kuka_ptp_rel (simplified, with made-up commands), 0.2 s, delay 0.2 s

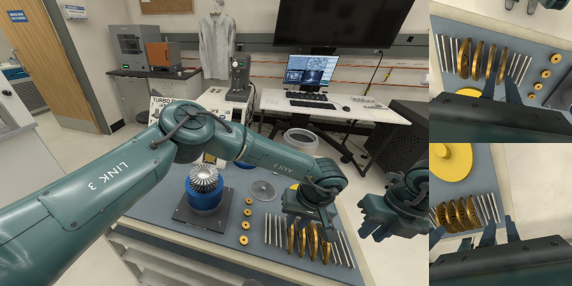R joints 89 72 -99 113 -94 80 46, 404 -333 117, 1 1 -100, -8 -100 -1, 21. L joints 98 -19 -115 68 -76 67 -101, 415 -160 91, 8 0 -100, 8 100 1, 21. Torso joints 462. Base. Head 11 34. Camera 116 18 548, 81 16 -57, 20 -98 0

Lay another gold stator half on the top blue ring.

R: PTP_REL {A1 0.12, A2 0.03, A3 0.07, A4 0.05, A5 0.10, A6 0.16, A7 0.00}
L: PTP_REL {A1 -2.22, A2 0.38, A3 0.73, A4 -0.47, A5 -2.54, A6 0.49, A7 0.22}
SET_torso({t1 -1.1})
